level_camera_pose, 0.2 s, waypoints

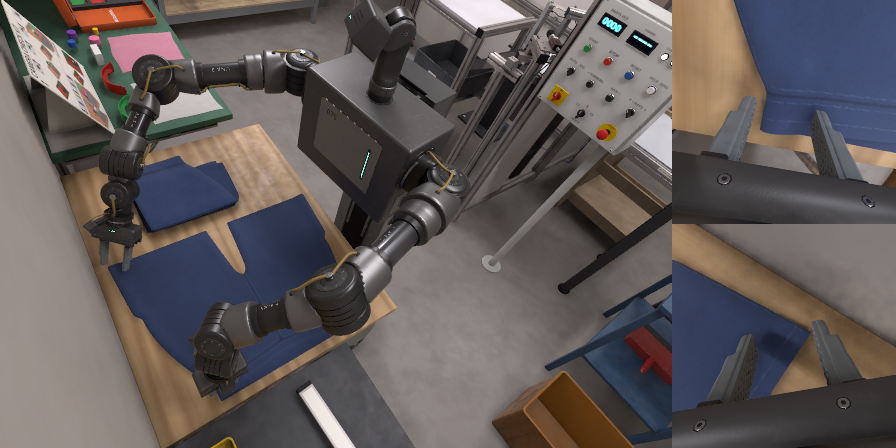R -432 1017 554, -11 84 -54, -98 0 19, 50. L -94 1020 253, 0 100 -1, 83 1 55, 50. Base. Camera 1048, 14 79 60, 98 -18 0
R392754388489584446402500519050 L477755313500600499583501555050 B500500500

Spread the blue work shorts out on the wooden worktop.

R392756388489584446402500520050 L477757313500600500583500556050
